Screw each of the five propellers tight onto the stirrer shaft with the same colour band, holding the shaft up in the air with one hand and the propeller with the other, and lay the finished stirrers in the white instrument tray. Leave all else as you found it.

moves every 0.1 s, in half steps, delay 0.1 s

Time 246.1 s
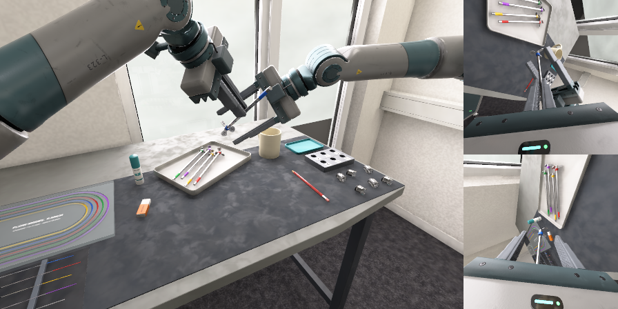C528 R495554390417555509546577456076e636513380 L505539377544573552518436575007e424524284

R522490511482476533500e535582476 L498504492511514508500e492508490
R521488513484476536500 L497504490514518508500e488502486
R522488515486478540500 L496506489518524513500e486506483
R525486516488482545500 L496506489522532515500
R528484517493484545500 L498506488526536518500
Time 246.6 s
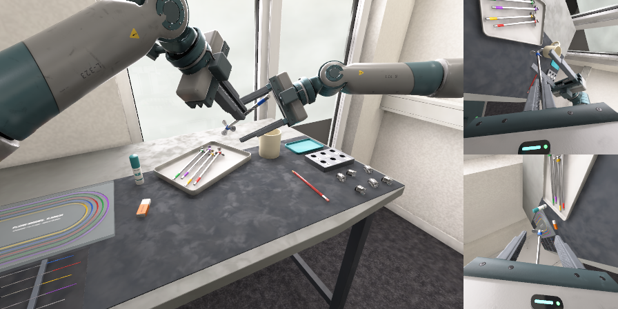C528 R500553393408537489538580453076e643526375 L504541376545572553528432568007e422526281

R530486518496486543500 L499504489528538517500
R531486515500486541500 L499504489528538517500
R530488513502486540500 L497504490528538517500
R528488510505484538500 L499504489529538519500
R527488508508484535500 L499506489529538519500
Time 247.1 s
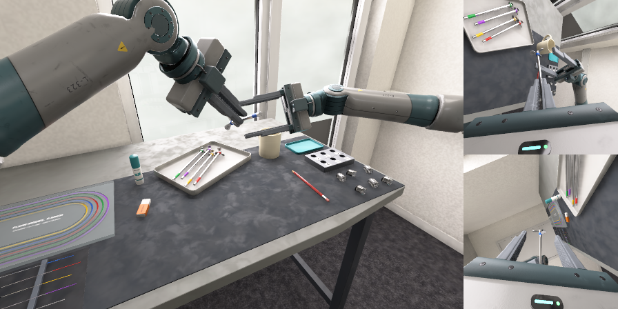C528 R505551396403510478519586454076e645546369 L504542375550568553551427545007e420529278

R526488506509482534500 L499506489529538519500
R526488502512480530500 L498506488529538519500
R525488500514478526500 L498506488529538519500
R524486498517478523500 L498504488529538519500
R522486495519478522500 L499504489528540517500
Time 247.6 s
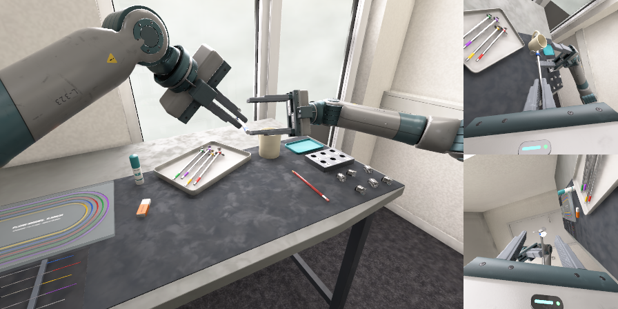C528 R511549398406491466505592461076e639557366 L504544373556565552569429515007e418531275

R522486490521478518500 L498504488528540517500
R520486487524478514500e449510512 L498506488529538519500
R518486483524478510500e453502514 L498506488530538518500
R517486477526476506500e457494517 L499506487529538519500
R517486472527476503500e458492519 L498506488529538519500
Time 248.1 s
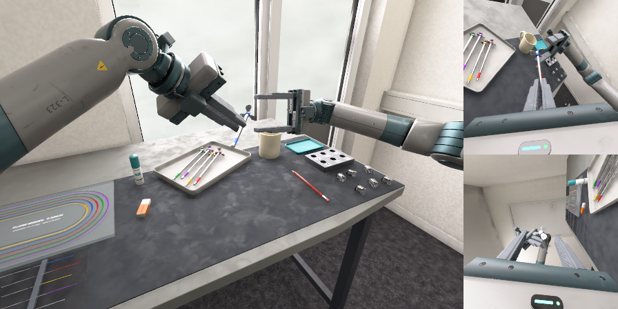C528 R515547397414486451499597475076e631560367 L503545371561562549577438483007e418534272

R513490470530472497500e449486524 L498508488529538519500
R508492466531464490500 L497508486528536517500
R499496462528454480500 L496510484524532514500
R494500460524450473500 L496510484518526513500
R488502461518454474500 L497508486511518508500
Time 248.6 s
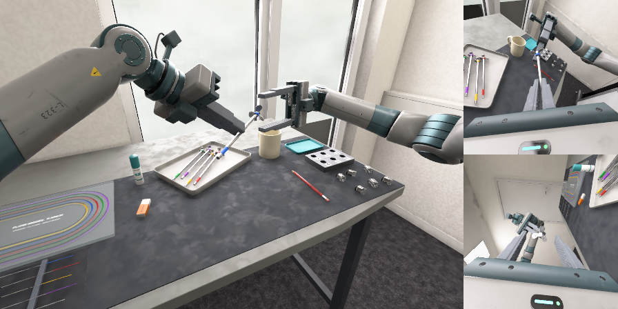C528 R517545392426499432504600494076e621556372 L503547369565561544575454453007e418536271

R486504467512462477500 L497506490
R489502476507476484500 L499502494503504501500
hold
R498500492
hold
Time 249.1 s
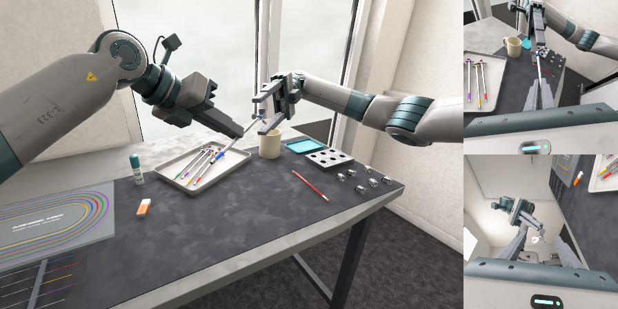C528 R515546386445514418518598505076e608548378 L502549368567561542573458445007e417537270

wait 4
L500496496
R499496494
hold
L500496496
hold
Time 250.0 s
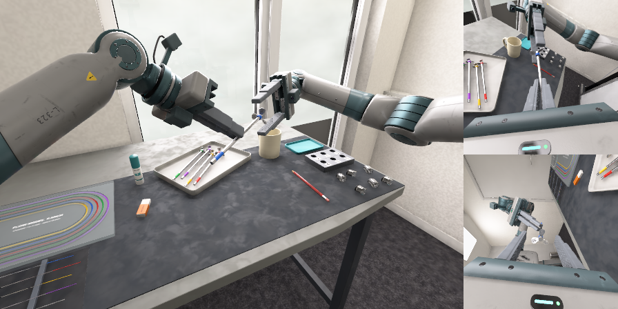C528 R515546386446514417519598505076e608548378 L502549368567561542573458445007e417537270

hold
R499498498500500500462
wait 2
R500498496
R500498496499500498500
R500498496483504473500
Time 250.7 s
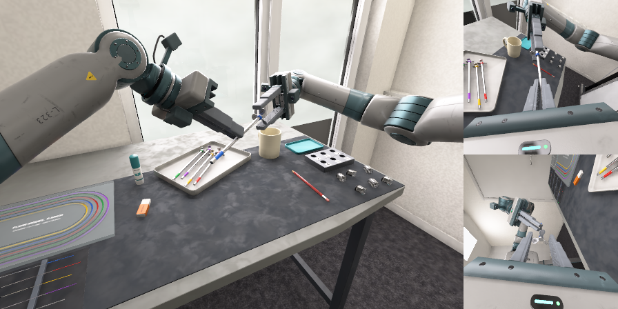C528 R515546386446514417519598505044e607548378 L502549368567561542573458446007e417537270

R500498496457512435500
R500498496436518401500
R500498496424520382500
R500498496418522376500e510460515
R500498496417522374500
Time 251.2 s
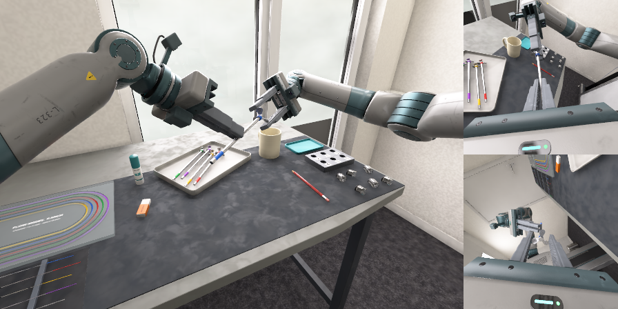C528 R515546386445515417557579477044e609545379 L503549368567561542573458445007e417537270

R500498496416522373500
R500498496416522373500
R500498496416522373500
R500498496416522373500
R500498496416522373500e498458513
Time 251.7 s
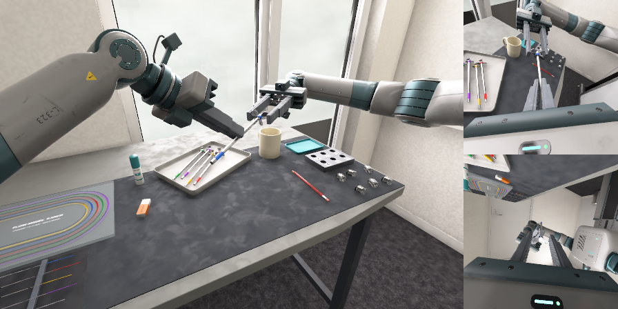C528 R515546386445514418582489444044e612537381 L503549368567562542573458446007e417537270

R500496496416522373500
R500496496416522373500
R500496496414520374500
R500496496414520374500
R500496496414522374500e490464508
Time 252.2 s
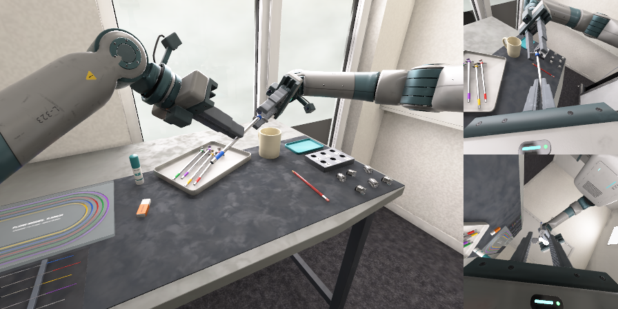C528 R515546386445515418525409466044e614529383 L503549368567562542573458446007e417537270

R500496496414522374500
R500496496414522374500
R500496496414524374500e489460509
R498496496414524374500
R498496496414524374500
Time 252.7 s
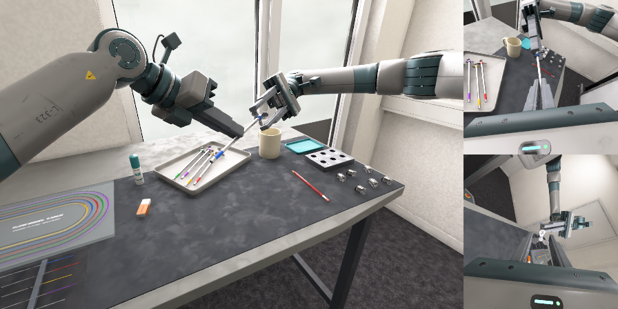C528 R515546386446515417443421523044e613522384 L502549368567561542573458445007e417537270

R498496496417524374500
R498496496417524374500
R498496496416524373500e482460505
R498498496416524373500
R498498496416524373500
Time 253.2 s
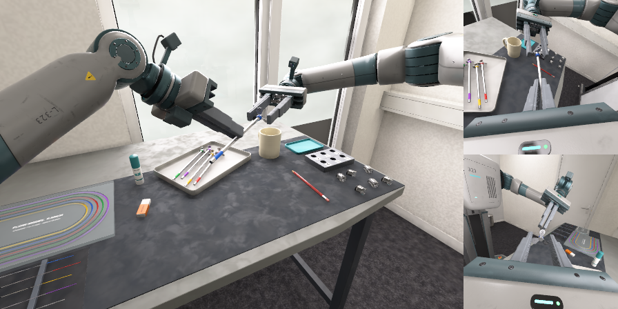C528 R515546386446514417418511556044e612514385 L502549368567561542573459445007e417537270

R498498496416524373500
R498498496416522373500
R498498496416522373500e470460503 Le502500504
R498498496417522374500
R500498496435518399500
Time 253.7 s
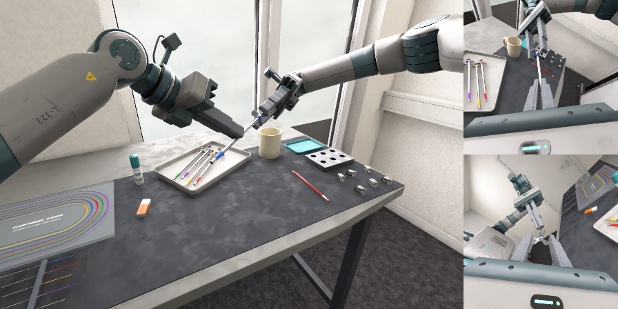C528 R515546386445514417474591533044e610506386 L502549368566562542573459446007e417537270

R500498496459510438500
R500498496482504471500
hold
R500498496498500496500
hold
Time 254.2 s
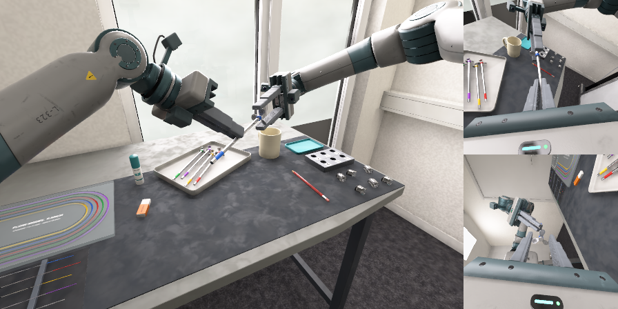C528 R515546386445514417518598505044e607502386 L502549368567562542573458446007e417536270

hold
R500496496500500500519
hold
hold
hold
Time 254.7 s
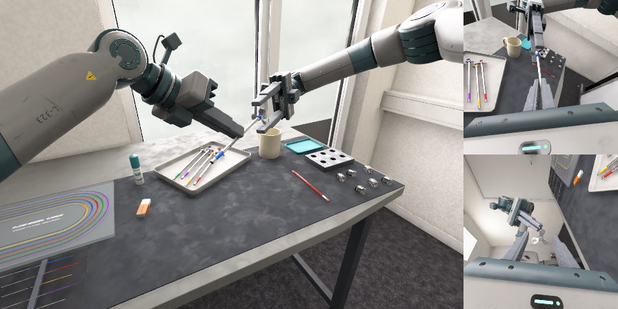C528 R515546386445514417519598505063e607502386 L503549368567561542573458445007e417536270

R500498496501500502500
R500498496519496526500
R500498496545488564500
R501498497566482598500
R501500497578480617500e507542501
R501498497582480624500
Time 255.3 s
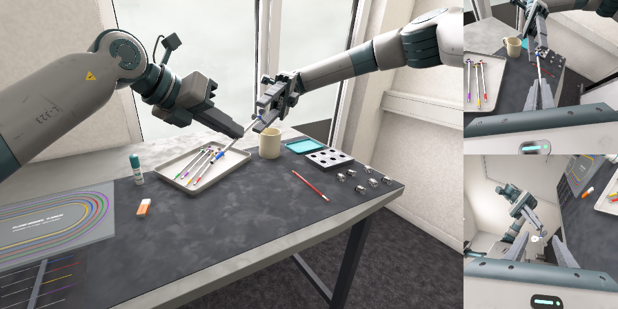C528 R515546386446515417484595527063e609504386 L502549368567561542573458445007e417537270

R498498496583478626500
R500496496586478626500
R501498497586478626500
R501498497584480627500e505542497
R500498496584478627500
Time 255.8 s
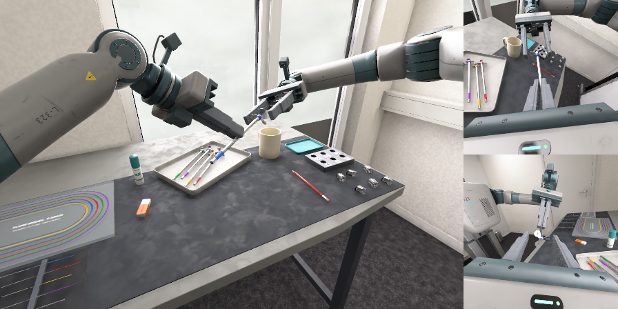C528 R515546386446515417421525556063e612512386 L502549368567561542573458445007e417537270

R500498496584478627500
R498496496586478626500
R501498497584478627500
R501498497584478627500
R501498497584478627500e494540494
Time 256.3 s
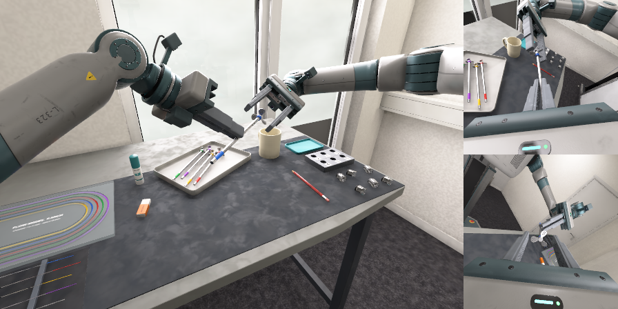C528 R515546386446514417436429530063e614520385 L502549368567561542573458445007e417537270

R500498496584478627500
R500496496584478627500
R500496496584478627500
R500498496584478627500
R500498496584478627500e486540492
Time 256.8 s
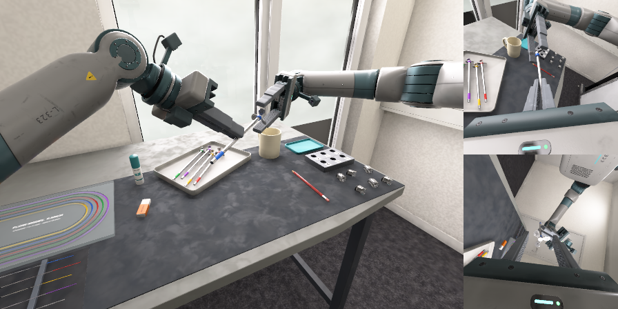C528 R515546386446514417515405474063e614528383 L502549368567561542573458445007e417537270

R500498496584478627500
R498498496585478629500
R500498496585478629500
R501498497584478627500e482536492
R501498497586478626500
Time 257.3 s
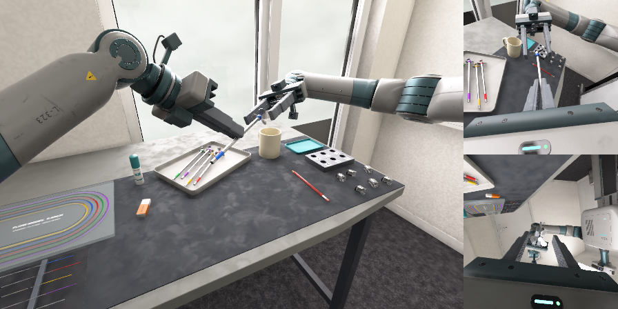C528 R515546386446514417579476444063e613536381 L502549368567561542573458445007e417536270

R500498496586478626500
R500498496586478626500
R500498496584478627500
R498498496584478627500e474534489
R500498496583478626500
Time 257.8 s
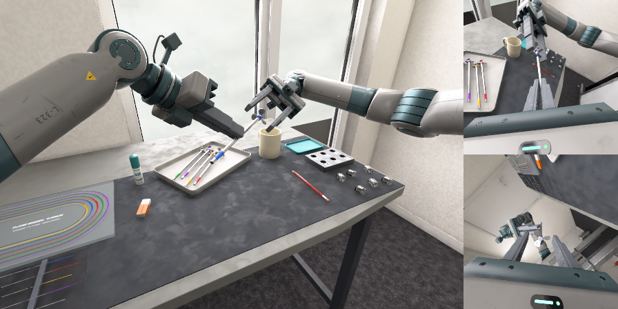C528 R515546386445514417564571470063e611543379 L502549368567561542573458445007e417537270

R500498496567482600500
R500498496543488561500
hold
R501498497508498510500
hold
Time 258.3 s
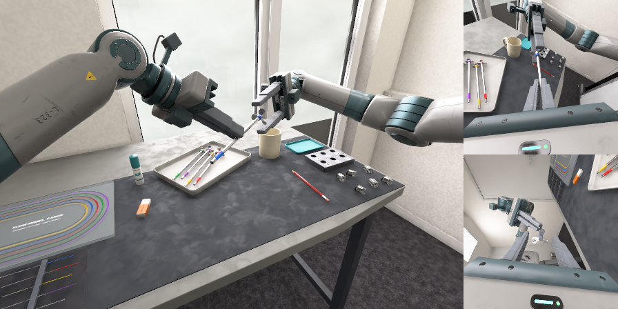C528 R515546385446515417520598504063e608548378 L502549368567561542573458445007e417537270

hold
hold
R498496496500500500475
hold
hold
hold
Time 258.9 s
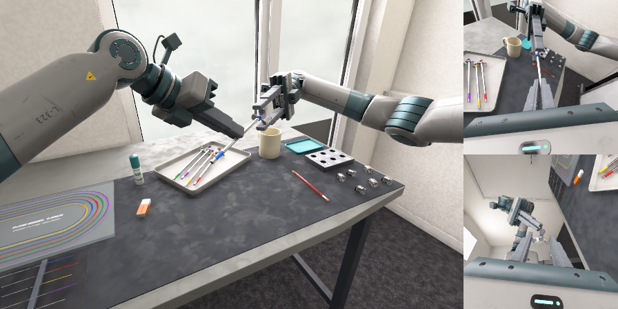C528 R515546386446514417518598505044e608548378 L502549368567561542573458445007e417537270

R500498496499500498500
R500498496482506471500
R500498496457512435500
R500498496436518401500
R500498496425520384500
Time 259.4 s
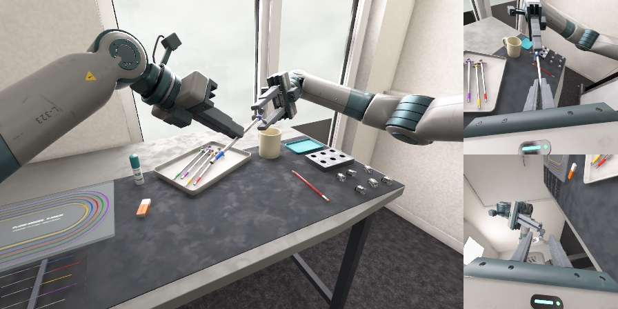C528 R515546385446514417537593492044e608547378 L502549368567561542573458445007e417537270

R501498497418522376500e509460516
R500498496417522374500
R501498497416522373500
R500498496416522373500
R500498496416522373500
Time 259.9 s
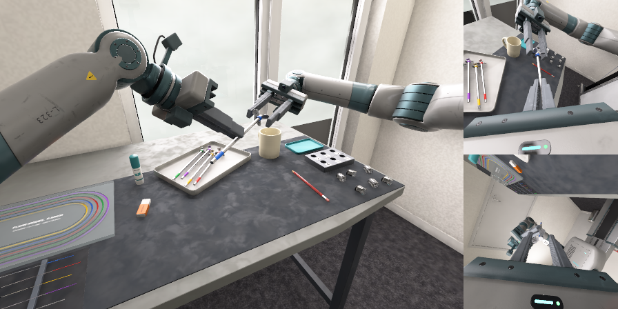C528 R515546386446514417583520449044e612540380 L503549368567562542573458445007e417537270

R500498496416522373500e501456513
R500498496416520373500
R500496496416520373500
R502496495416520373500
R502496495416520373500
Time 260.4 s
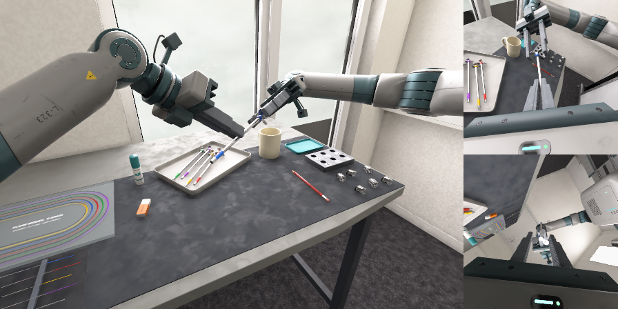C528 R515546386445514417549426454044e614532382 L503549367567562542573458445007e417536270

R502496495414522374500
R500496496414522374500
R500496496414522374500e490462508
R500496496414522374500
R500494496414522374500
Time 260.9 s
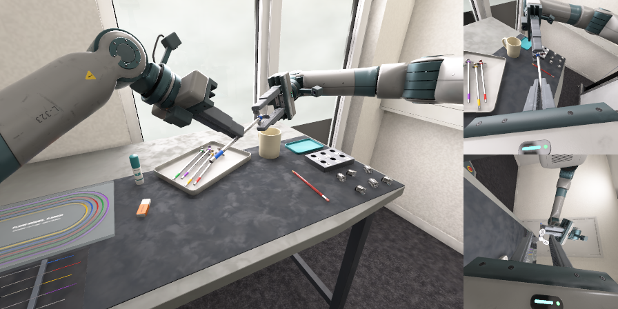C528 R515546385446514417466406506044e614525384 L502548368567561542572458445007e417537270

R500496496414522374500
R498496496416522373500e485460506
R498496496416522373500
R498496496416522373500
R498496496416522373500
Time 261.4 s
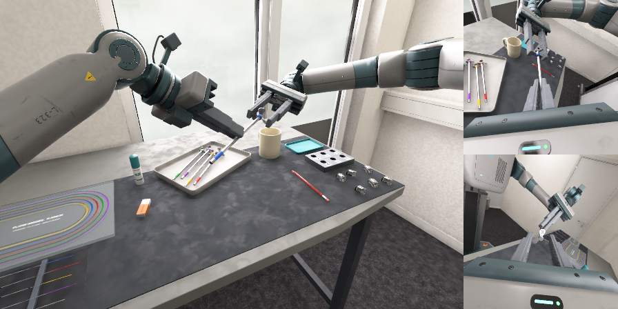C528 R515546385446514417416480551044e613517385 L502549368567561542573459445007e417537270

R498496496416522373500e478462505
R498498496416522373500
R500498496416522373500
R500498496416522373500
R500498496416522373500e471458502 Le504502503
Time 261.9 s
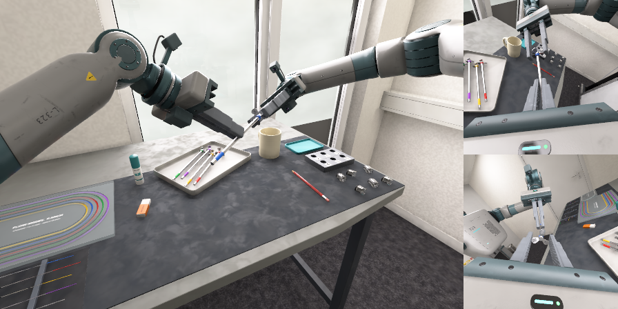C528 R514546385445514417450574545044e611509386 L502549368567562542573458446007e417537270

R500498496417522374500
R500498496433516400500
R500498496459510438500
hold
hold
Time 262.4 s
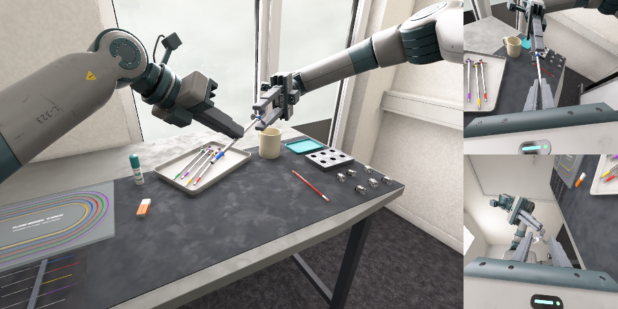C528 R515546385445514418516598506044e608502386 L502549368567562542573458446007e417537271

R500496496498500496500 L501498497503500501500
hold
hold
R500498496500500500519
hold
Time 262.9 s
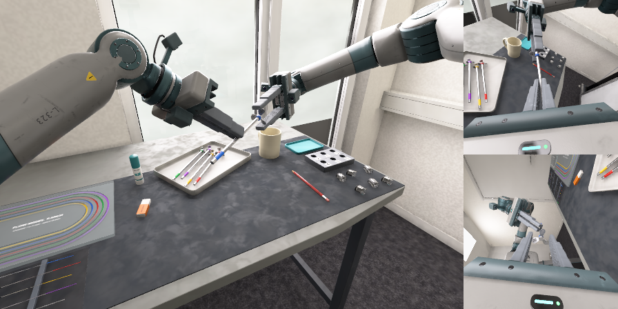C528 R515546385445515418519598505045e608501386 L502549368566561543573459445007e417537270

hold
hold
R500498496501500502500
R500498496517494527500
R500498496543488565500
R499498498566482598500
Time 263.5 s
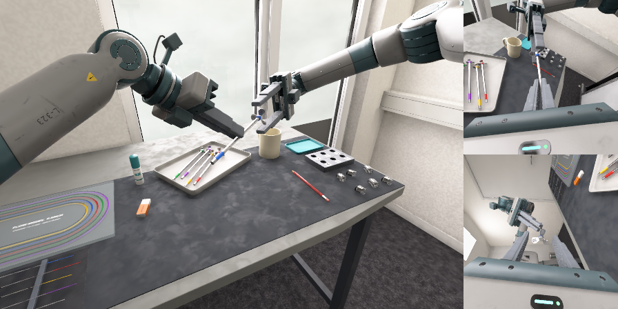C528 R515546385445515418516598507063e608502386 L503549368566561543573459445007e417537270

R499496498578480617500e509540500 Le503502501
R501498497584478623500
R500498496585478625500
R500498496586478626500
R501498497584478627500
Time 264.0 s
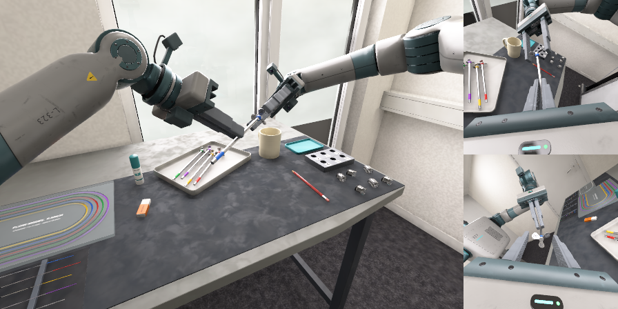C528 R515546385446515417446569548063e611509386 L503549368566561543573459445007e417537270

R501498497584478627500e503542496
R501498497584478627500
R498496496586478626500
R498498496586478626500
R498498496586478626500
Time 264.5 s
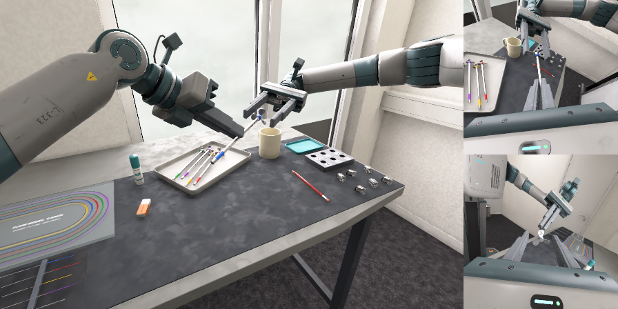C528 R515546385446515417417473550063e613517385 L503549368566561543573459445007e417537270

R501498497586478626500e496540497
R501498497584478627500
R501496497584478627500
R500496496584478627500
R500496496586478626500
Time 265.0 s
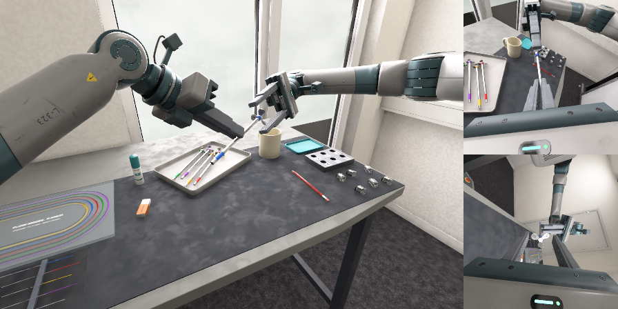C528 R515546385445515418471404502063e615525384 L503549368566562543573459445007e417537270

R500498496586478626500e486538496
R499498498586476626500
R499498498584476627500
R498498496584476627500
R500498496584478627500
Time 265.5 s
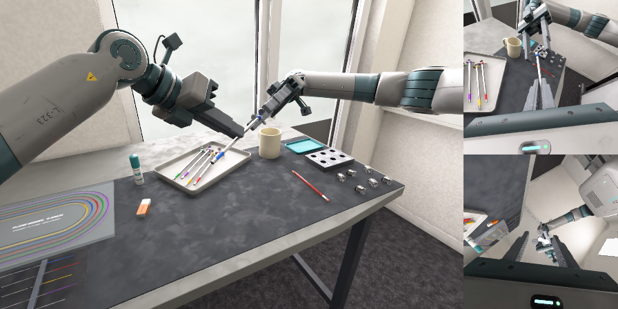C528 R515546385445515418554431452063e614532382 L503549368566562543573459445007e417537270

R500498496584478627500e484538491
R500498496586478626500
R500496496586476626500
R500498496586476626500
R501498497586476626500
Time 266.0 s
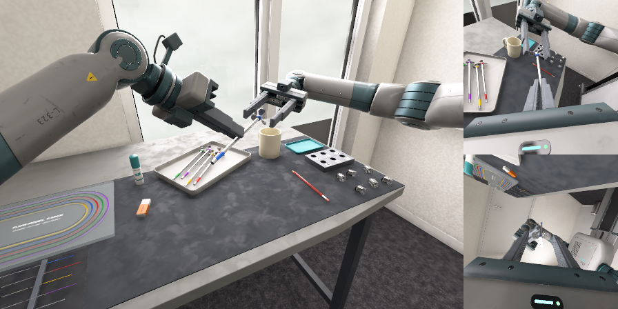C528 R515546385445514418582527450063e612540380 L503549368566562543573459445007e417537270

R500498496584478627500
R500498496583478626500e472532490
R500498496567482600500
hold
R501498497520494528500
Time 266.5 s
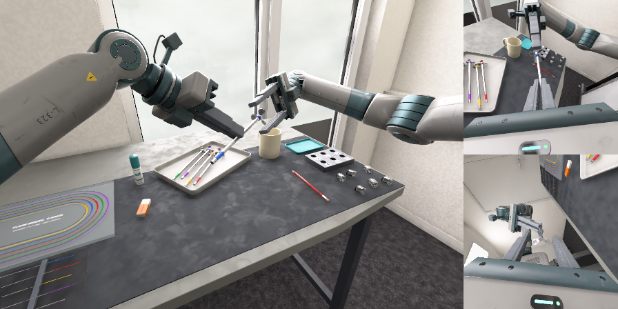C528 R515546385445514417531595496063e608547378 L503549368566561543573459445007e417537270

R501498497508498510500
hold
hold
R498496496500500500475
hold
